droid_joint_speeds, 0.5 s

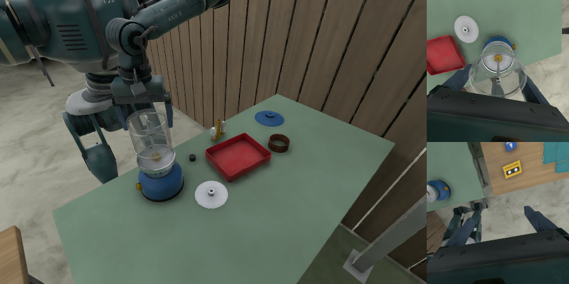R joints 154 -12 118 104 30 75 114, 323 -446 453, 0 0 -100, 0 -100 0, 110. L joints 106 11 -106 97 104 -76 47, 408 -15 254, 0 0 -100, -57 -82 0, 104. Torso joints 435. Base. Camera 858 -179 570, -58 50 -65, 65 76 0

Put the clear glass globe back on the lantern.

[0.00, 0.00, 0.00, 0.00, 0.00, -0.01, 0.00, 0.00, -0.13, -0.02, -0.08, 0.00, -0.13, 0.09, 0.03, 0.11, 0.002, 0.000, 0.000, 0.000]
